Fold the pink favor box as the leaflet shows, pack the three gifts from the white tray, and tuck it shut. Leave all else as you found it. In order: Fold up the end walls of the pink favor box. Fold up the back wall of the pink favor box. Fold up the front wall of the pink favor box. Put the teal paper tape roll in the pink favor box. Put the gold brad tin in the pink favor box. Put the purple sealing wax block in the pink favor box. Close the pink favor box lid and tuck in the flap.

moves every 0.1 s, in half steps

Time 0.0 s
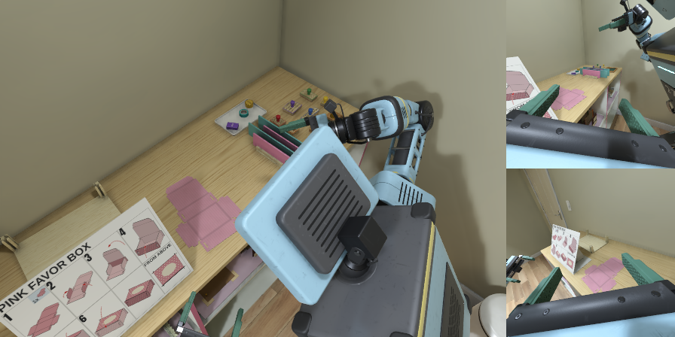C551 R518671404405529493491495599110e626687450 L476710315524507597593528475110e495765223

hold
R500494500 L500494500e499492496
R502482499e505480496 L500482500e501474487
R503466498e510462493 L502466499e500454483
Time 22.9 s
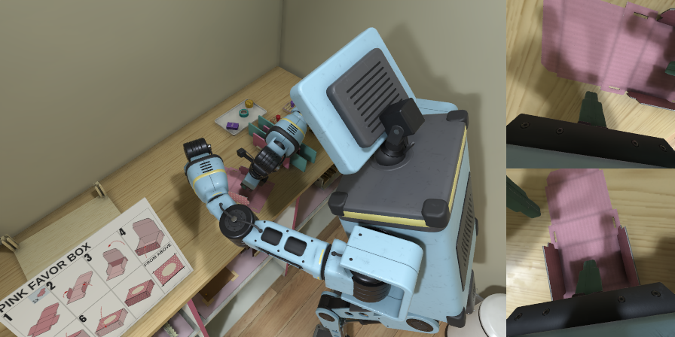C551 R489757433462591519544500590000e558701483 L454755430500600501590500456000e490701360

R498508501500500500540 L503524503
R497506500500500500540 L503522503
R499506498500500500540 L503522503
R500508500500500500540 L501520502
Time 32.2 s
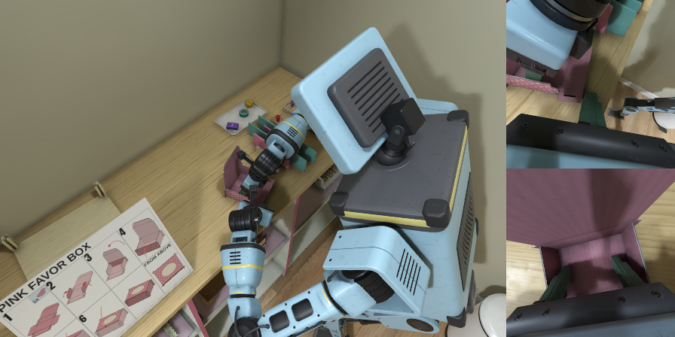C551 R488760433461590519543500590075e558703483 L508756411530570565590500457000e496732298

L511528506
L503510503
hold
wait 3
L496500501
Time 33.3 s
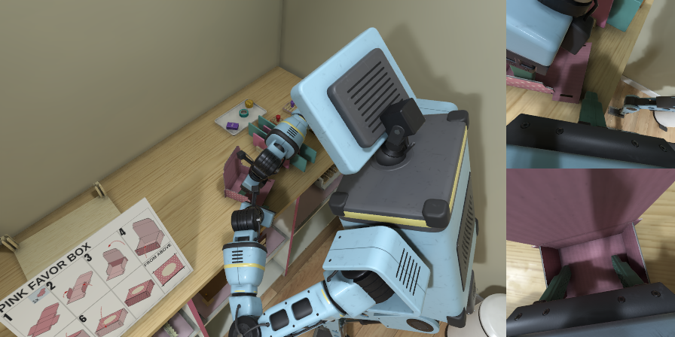C551 R488760433461590519543500590075e558703483 L509758411530571564590500457000e497733300

L481498511
L482490510502500499500
R501516502 L487484506505500496500
L482478507512498495500
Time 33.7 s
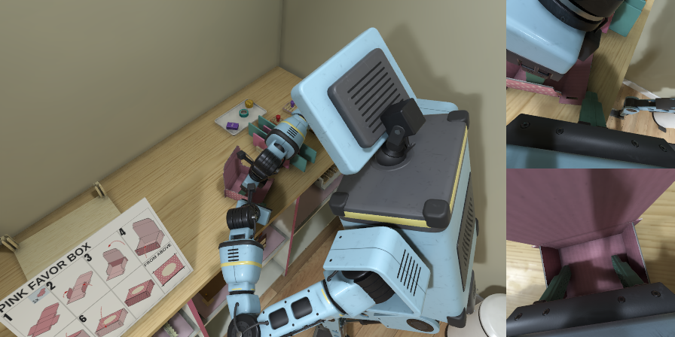C551 R488760433461590519544500590075e558703483 L506755413532569565590499457000e496732301

L478478508518498493500
L477476510523498490500
L472478511525498489500
L469480511525498489500
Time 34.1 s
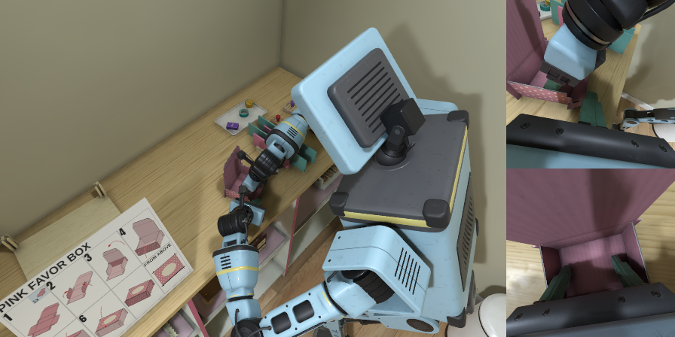C551 R488760433461590519544500590075e558703483 L502750415537554576590499457000e498734299

L468484509523498490500
L471492509520498493500
L474496509512498495500
L477500510506498498500
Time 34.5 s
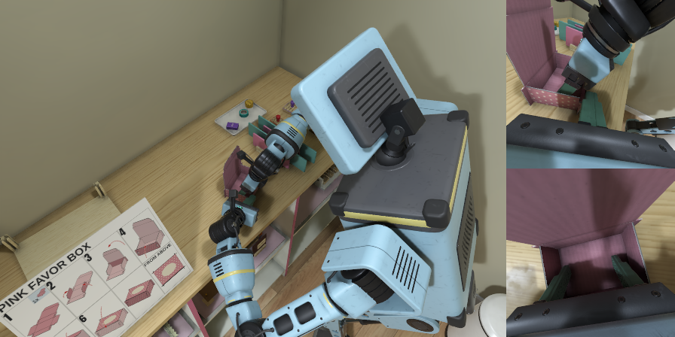C551 R488760433461590519544500590075e558703483 L497748417539543582590500457000e500737299

L477502510
L484502506
L489502502
L490500488497498503500
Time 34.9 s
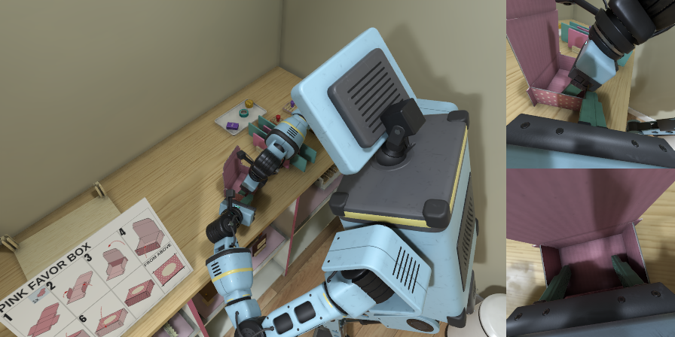C551 R488760433461590519544500590075e558703483 L496748417540542582590499457000e500737300

L486496472
L478492471497498503500
L473492481494500502500
L463492497494500502500
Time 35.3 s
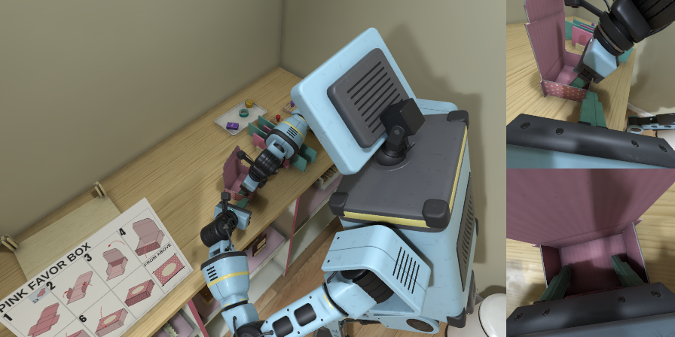C551 R488760433461590519544500590075e558703483 L491746412538546581590500457000e499734297

R503516500 L454490508494500502500
R503510500 L446490515493500504500
R503502500 L445492516493500504500
R503494500 L467496510
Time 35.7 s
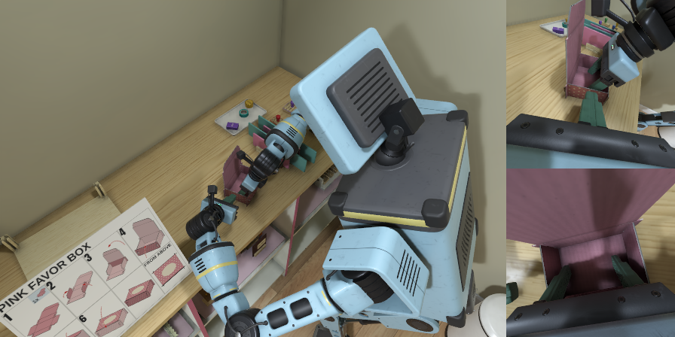C551 R488760433462591519544500590075e558703483 L480744415537550578590500457000e494731303

R503488500 L490498504
hold
R500496500
hold
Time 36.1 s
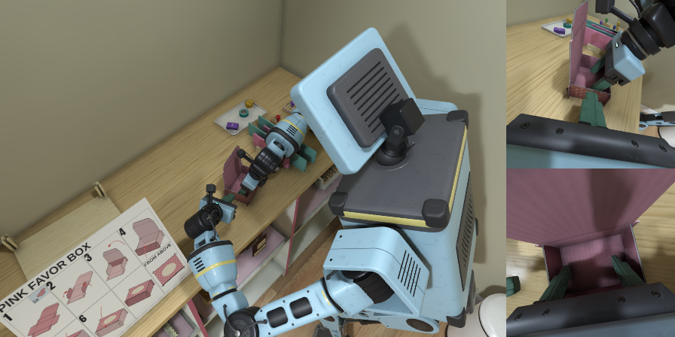C551 R488759433462591519543500590075e558702483 L480744415537550578590500457000e494731304

hold
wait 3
L502502499
hold
hold
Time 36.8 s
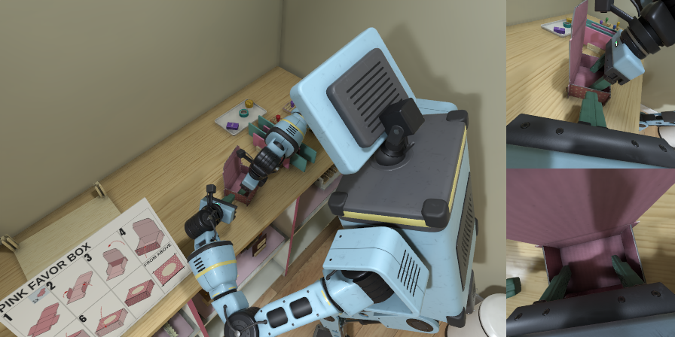C551 R488759433462591519543500590075e558702483 L480744415537550578591500457000e494731304

hold
R501470504500500500484 L501500502500500500540
R506440513 L501500502500500500540
R517422538499500498500 L501500502500502500540
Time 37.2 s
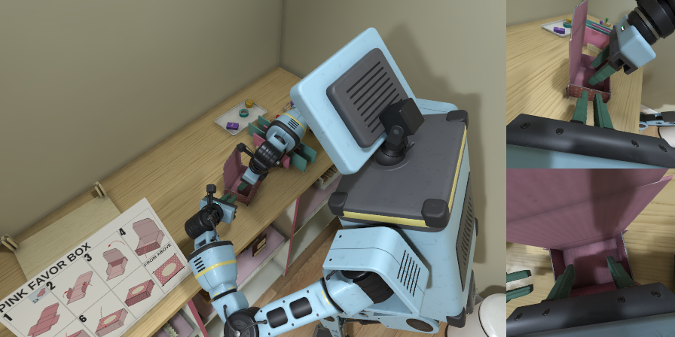C551 R489750435462591518543500590059e558699485 L480744415537550578590500457019e494731304

R527422564497500497500e540452553 L500502503500502500540
R531432587497500497500e556456562 L500502503500500500540
R532446602e570468566 L500502503500500500540
R533460612e579478564 L501502502500500500540
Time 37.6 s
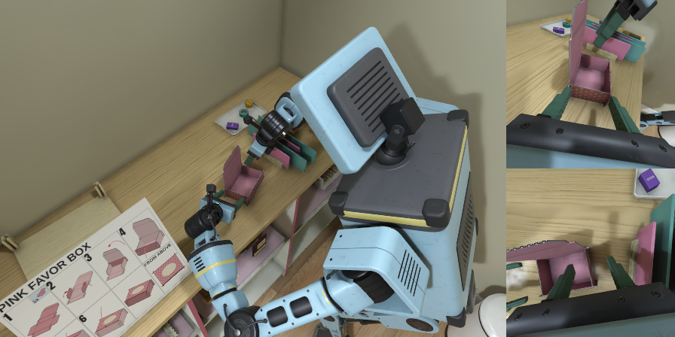C551 R496737455463591517543500590059e570690497 L480744416537550578590500457077e494731304

R531466619500500497500e582480558 L501500502500500500540
R531470621
R531472621499500498500 L498502501
R531470621499500498500 L498500501500502500500
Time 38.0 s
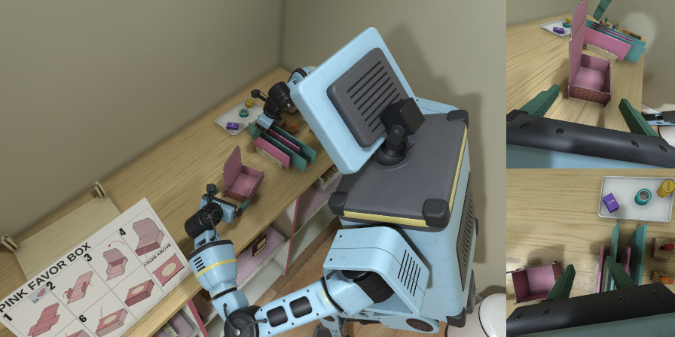C551 R503730481465592517543500590059e587687508 L480744416537550578590500457110e494731304

R529470623 L500502503
R527474617
R523480612e550488515 L503502503
R512490603499500498500e528490508 L505506509
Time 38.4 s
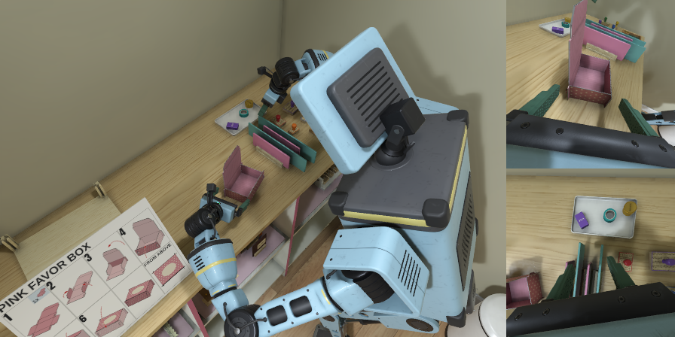C551 R508725506466592516543500590059e601685513 L480745417538550578590500456110e494731305

R498502592e510498502 L509512519
R483520581 L508516522
R471534567500502497500 L511516522
R458546555 L511516522
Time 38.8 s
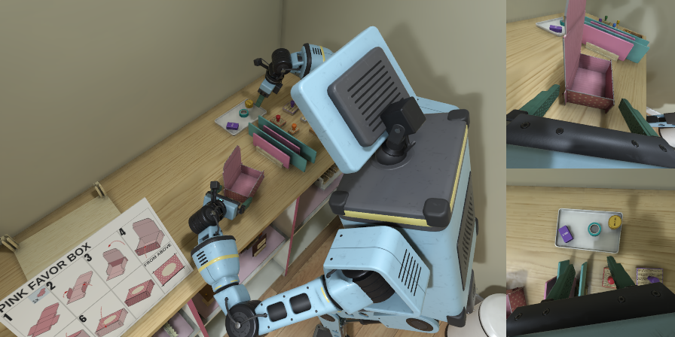C551 R504730522468593515544500590059e600686513 L482748421538550578590500456110e494732308

R448552547 L510516523
R446558544500500500500 L510514523
R444560543 L510512521
R446558541502500499500 L508508512
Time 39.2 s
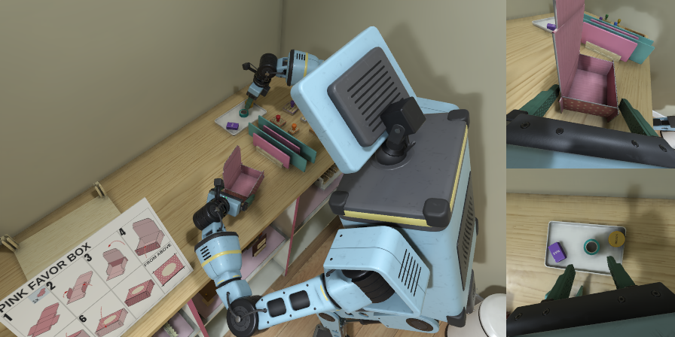C551 R493742532468594515543501590059e587691508 L485751426538550578590500456110e495734312

R448554537500500497500 L503504503
R464536523
R485514507
hold
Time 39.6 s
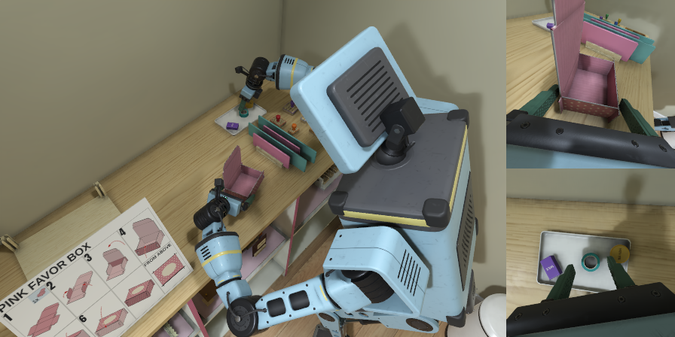C551 R487748537470594514543500590059e576693501 L485751426538550578590500456110e495734313

hold
R496518498 L500500500500500500460
R493538498 L498502501500500500460
R493546498 L500502500499500498460
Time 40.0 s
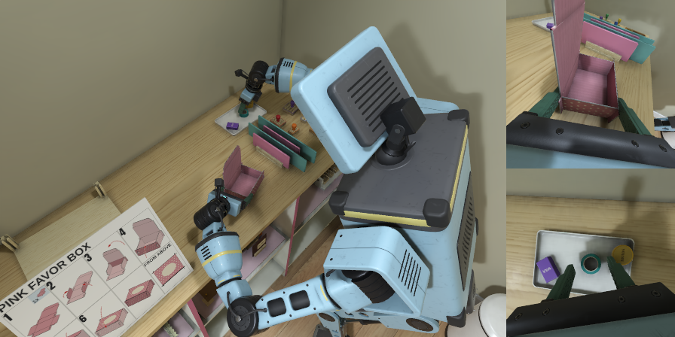C551 R486753536469594514543500590059e575695500 L485751426538550578590500456093e495734313

R496538498 L500502500499500498460
R500530500501500502500 L500502500500500500490
R500524500 L500502500500500500490
R500516500 L500502500500500500490
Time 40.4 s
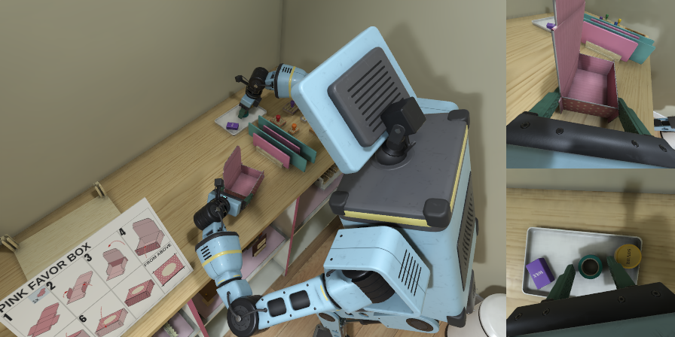C551 R486760536469594515543500590059e574699499 L485751426538550578590500456092e495734313

hold
hold
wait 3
R500500500500500500460
R500500500500500500460
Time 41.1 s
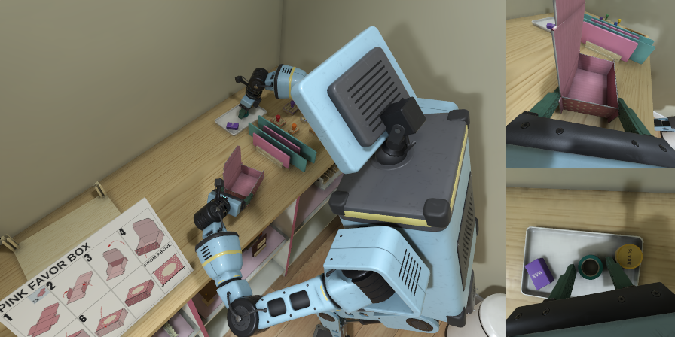C551 R486760536469594515543500590048e574699499 L485751426538550578590500456092e495734313

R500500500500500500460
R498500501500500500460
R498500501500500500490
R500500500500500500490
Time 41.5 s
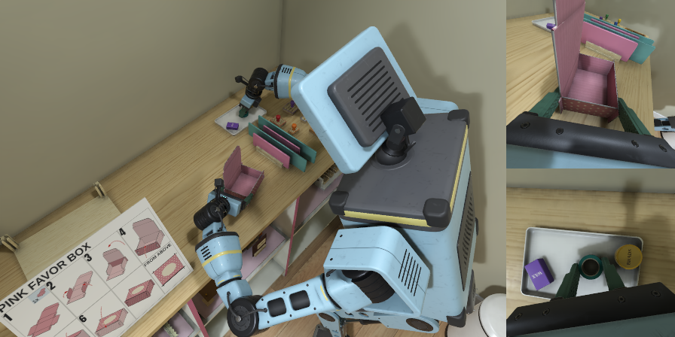C551 R486760536469594515543500590040e574699499 L485751426538550578590500456092e495734313

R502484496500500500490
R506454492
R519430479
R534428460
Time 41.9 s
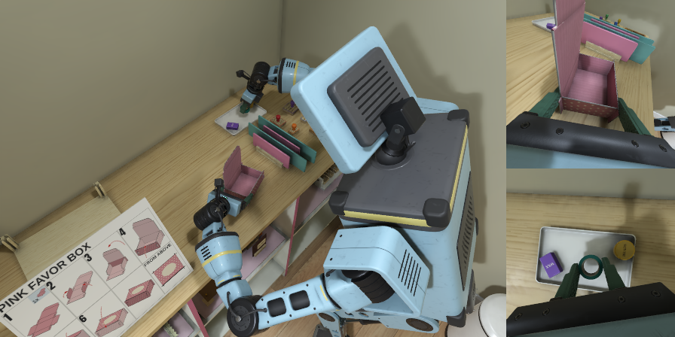C551 R488749533468594515543500590041e578695503 L485751426538550578590500456092e495734313

R544430446499500498500
R553426436
R556422425
R554430419e551466522
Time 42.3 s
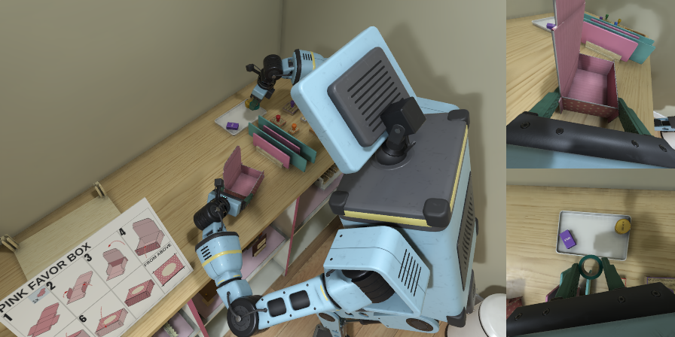C551 R499733518468593516544500590040e593689510 L485751426538550578590500456092e495734313

R543442412e536470514
R529460406
R516476399
R501496391
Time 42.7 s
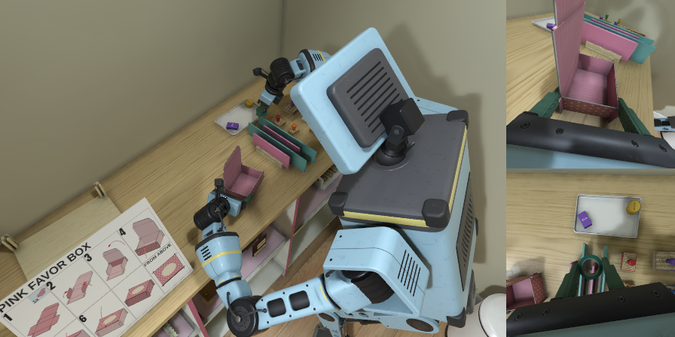C551 R505725498468594516544500590040e597684512 L485751426538550578590500456092e495735313

R489512383
R482524378
R478530376499500498500e430506468
R476530378e428506462
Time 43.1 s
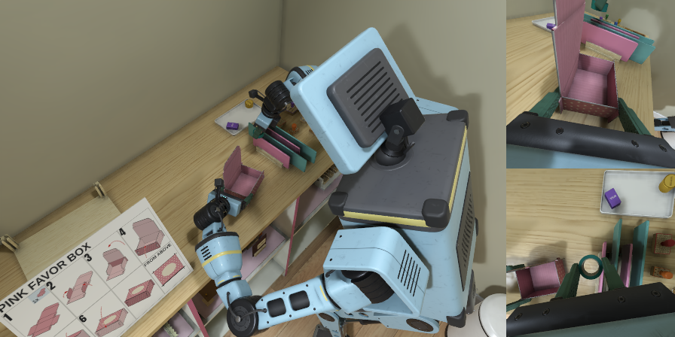C551 R501730472469594515544500590040e585686507 L485751426538550578590500456092e495735313

R475530379e424510455
R476532378e419514446
R476532381e422516441
R472532392e429518437
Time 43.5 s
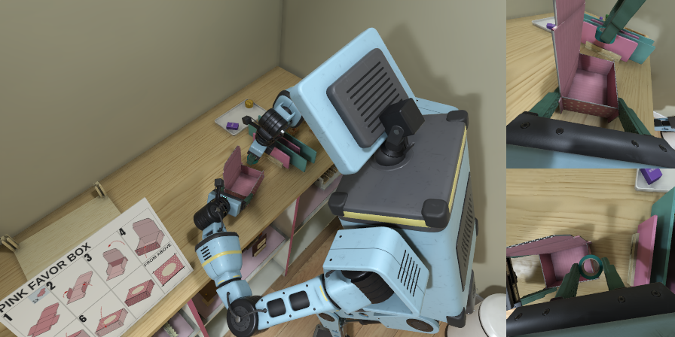C551 R496737446469594515544500590040e568688496 L485751426538550578590500456092e495735313

R470536404e437518436
R469544416
R469540434
R481522463
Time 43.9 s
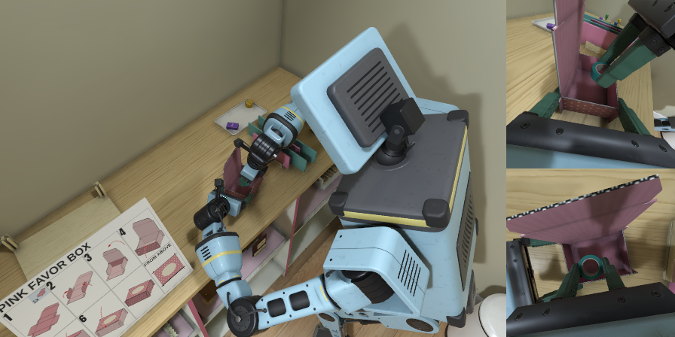C551 R489745430469594515544500590040e556693483 L485751426538550578590500456092e495734313

R494508490
hold
hold
hold
R500504500
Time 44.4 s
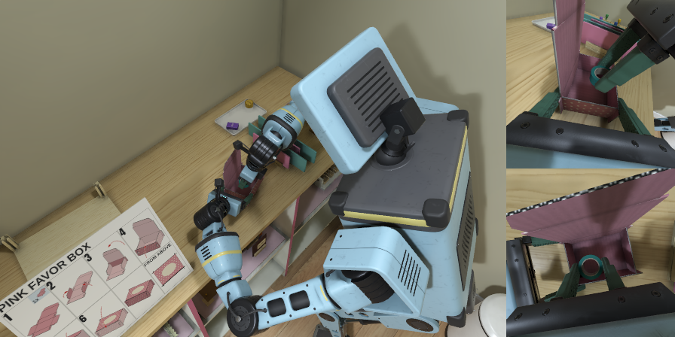C551 R489745430469594515544501590040e555693482 L485751426538550578590500456092e495734313

R500526497
R502548496502500499500
R502556493
R503552495
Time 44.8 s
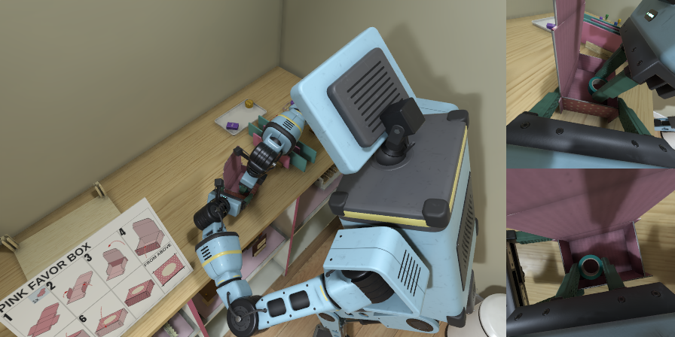C551 R489754429469594515544500590040e555698480 L485751426538550578590500456092e495734313

R500540497
R499530498
R500516500
R502506499
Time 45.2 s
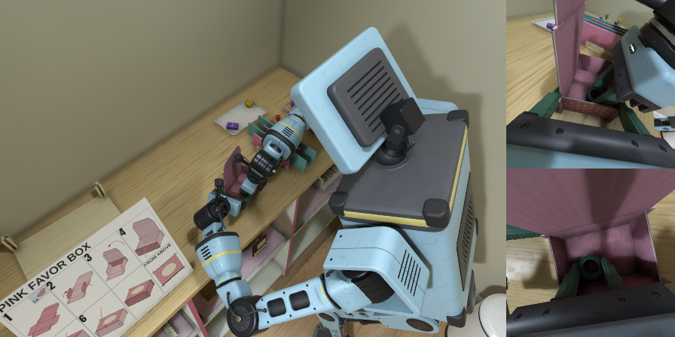C551 R489760428469594515544500590040e555701480 L485751426538550578590500456092e495734313

hold
hold
R502504499500498500510
R502504499500498500507
hold
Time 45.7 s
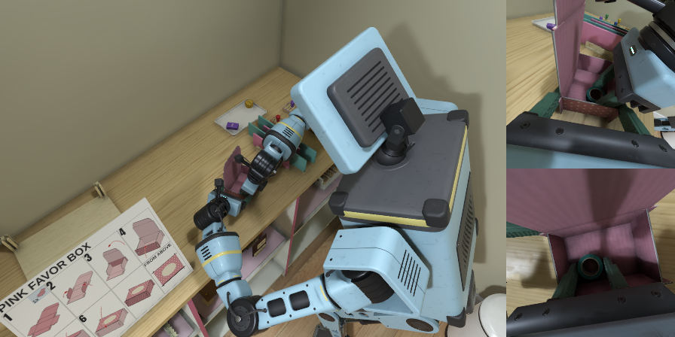C551 R490760428469594515543500590047e555702480 L485751426538550578590500456092e495734313

hold
R498484504
R501456510
R508438530
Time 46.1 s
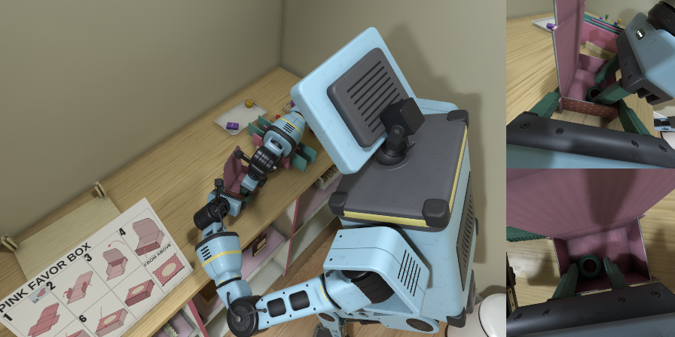C551 R490754430469594515543500590047e555699481 L485751426538550578590500456092e495734313

R517434562
R523438588500502503500e553460568
R527442604501500504500e564460571
R525452611503500503500
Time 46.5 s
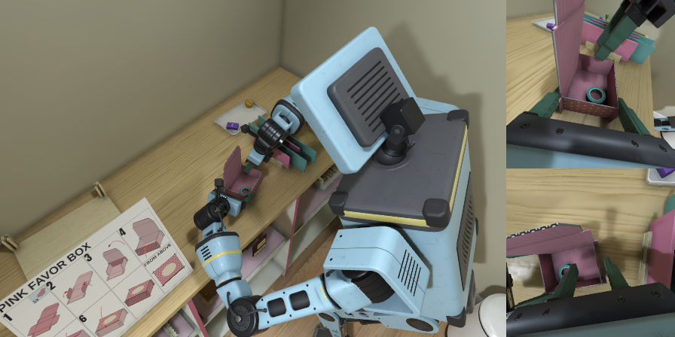C551 R495741449467593516543500590047e566691494 L485751426538550578590500456092e495734313

R523464618
R521474622501500502500
R521482625501500504500
R519488623
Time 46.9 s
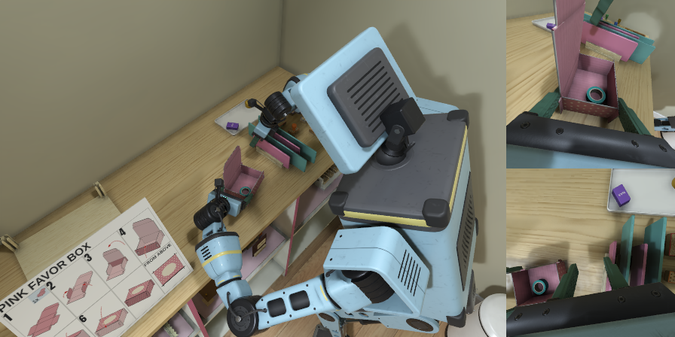C551 R500736475465592517543500590047e583689506 L485751426538550578590500456092e495734313

R518488625503500503500e571490533
R518488625503500503500e566488527
R518488625501500504500e565492523
R513490621502502506500
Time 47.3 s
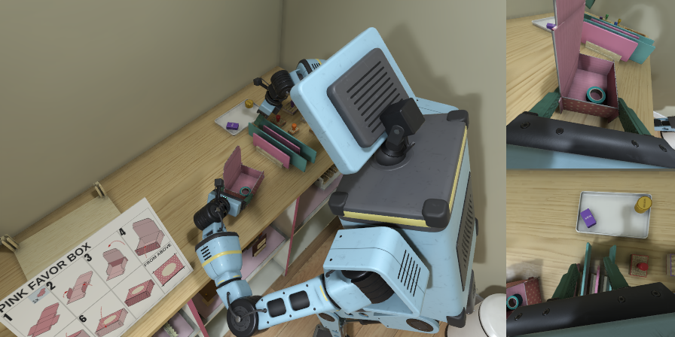C551 R503734502462591518543500590047e597687512 L485751426538550578590500456092e495734313

R506496614502502506500
R498506605502500506500
R489512600504500507500
R481518594505500509500
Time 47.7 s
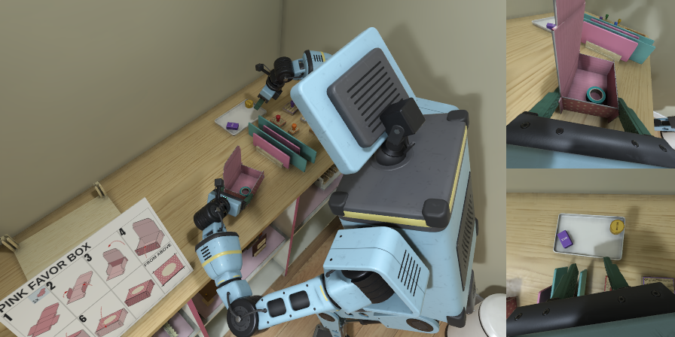C551 R502735524458589519543501590047e603688513 L485751426538550578590500456092e495734313

R471524586506500510500
R467530581506500510500
R465532578506502510500
R462530578506502510500
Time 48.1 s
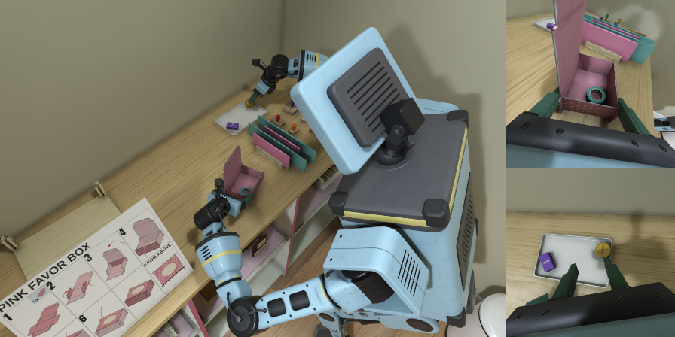C551 R496741542452585523543500590047e598692512 L485751426538550578590500456092e495734313

R462532578506500510500
R473524560505500509500
R487514527
hold
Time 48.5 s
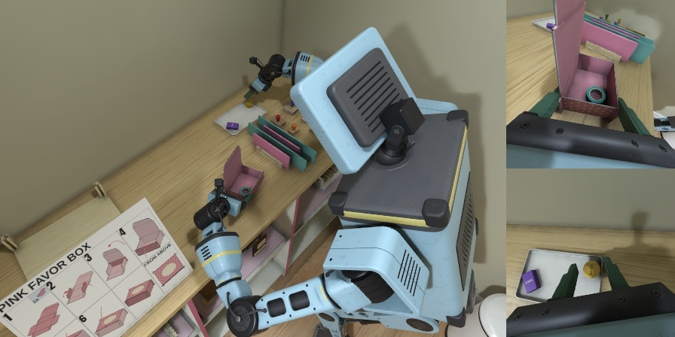C551 R491745552449582525543500590047e591696509 L485751426538550578590500456092e495734313

hold
hold
R499518498500500500509
R497534497
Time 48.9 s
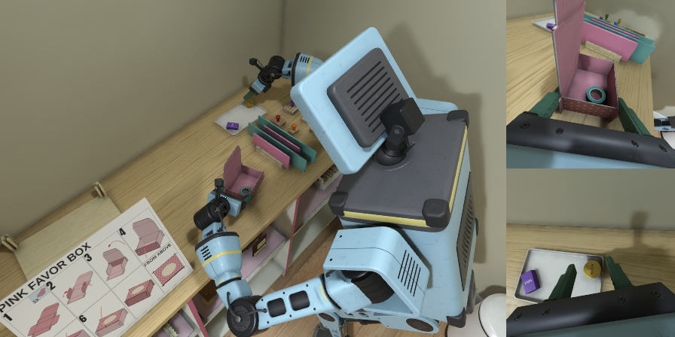C551 R491748552448582525543500590056e591696509 L485751426538550578590500456092e495734313

R497542497
R499536498
R500530500
R500522500
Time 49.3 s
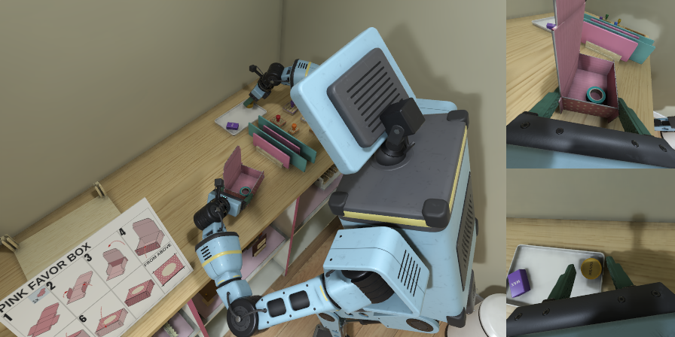C551 R491755552448582525543500590056e590700508 L485751426538550578590500456092e495734313

R499512498
hold
R500502500
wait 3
R500500500500500500460
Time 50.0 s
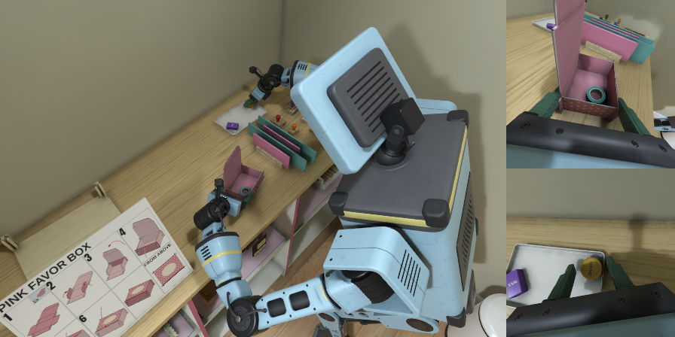C551 R491756552448582525543500590056e590700508 L485751426538550578590500456092e495734313

R500500500500500500460
R498500501500500500460
R498500501500500500462
hold
